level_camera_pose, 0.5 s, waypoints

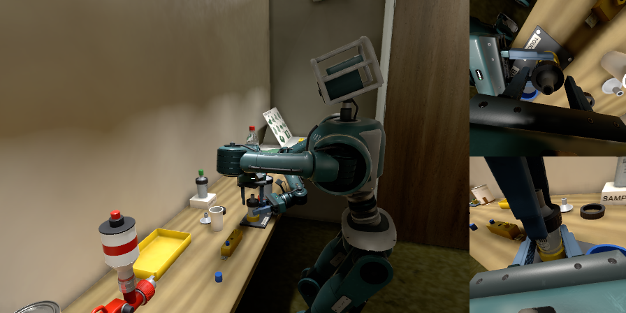R 54 551 1110, -96 15 -22, -22 0 97, 42. L 50 511 1109, 0 100 0, -100 0 -8, 62. Base. Camera 606, -1 28 96, 100 5 0
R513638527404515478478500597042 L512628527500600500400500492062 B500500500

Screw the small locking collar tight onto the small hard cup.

R513637527404515478478500597032 L512627527500600500459500409062
